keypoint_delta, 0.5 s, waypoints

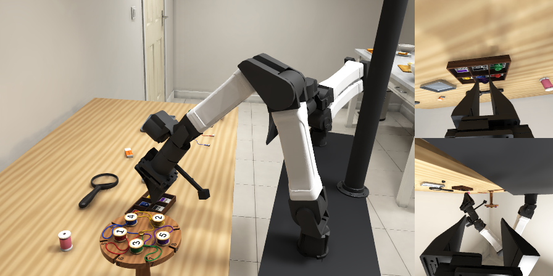R 241 478 1046, -65 27 -71, 71 -10 -70, 75. L -118 559 847, -51 83 22, -39 0 -92, 22. Camera 609, 1 41 91, 100 -3 0

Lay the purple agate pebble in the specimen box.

R500500500 L524503547503502502498502494
